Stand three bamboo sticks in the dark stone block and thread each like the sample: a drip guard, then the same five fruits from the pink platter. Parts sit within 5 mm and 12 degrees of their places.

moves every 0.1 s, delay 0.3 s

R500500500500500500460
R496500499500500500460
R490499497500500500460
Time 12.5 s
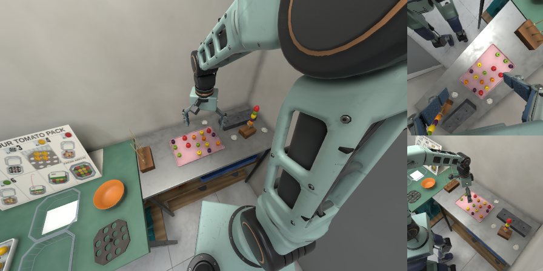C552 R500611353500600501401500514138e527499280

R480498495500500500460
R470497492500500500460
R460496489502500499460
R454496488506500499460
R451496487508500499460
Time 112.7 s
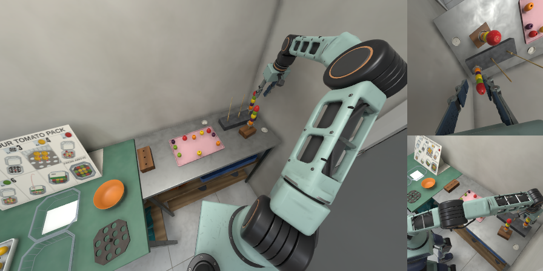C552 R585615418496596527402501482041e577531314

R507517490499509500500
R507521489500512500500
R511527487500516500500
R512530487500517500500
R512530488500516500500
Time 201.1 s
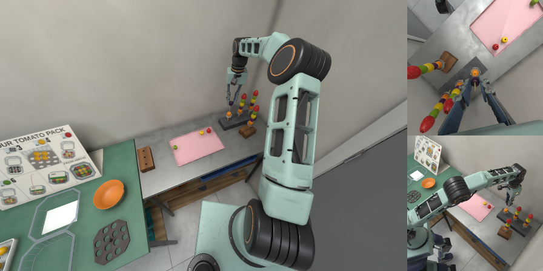C552 R541625412500600500400500506023e552534328

R500503500500500500500
hold
R500500500
hold
hold
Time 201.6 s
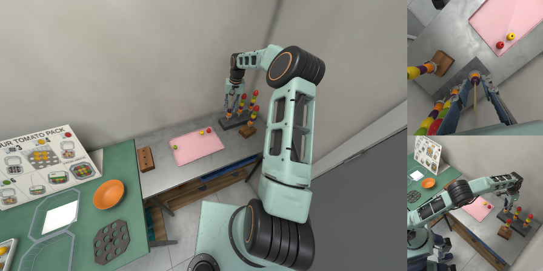C552 R541637413500600501400500506035e553538330

hold
R500494500
R500487499
R499483497
R499484492
R498492480500502500500
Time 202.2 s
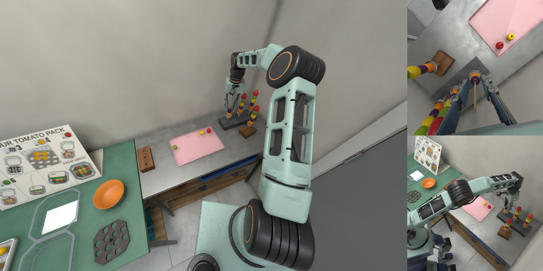C552 R541635413500600501400500506035e553538329

R495501468500505500500
R488510462500506500500
R479516463500506500503
R467520471499506500500
R458522481499507500500
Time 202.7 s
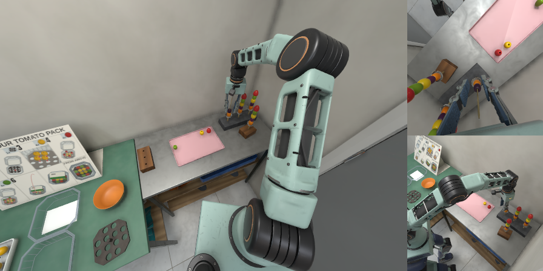C552 R539631402500600501401500510035e553529323

R453522491499507500500
R453522496500507500500
R452522498500507500500
R454523499500508500500e476516514
R459524500
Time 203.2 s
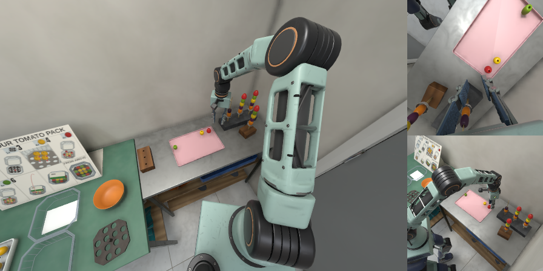C552 R518642391500600501403500523038e545524320

R468524500500502501500
R482520500
R493515500
R499508500
hold
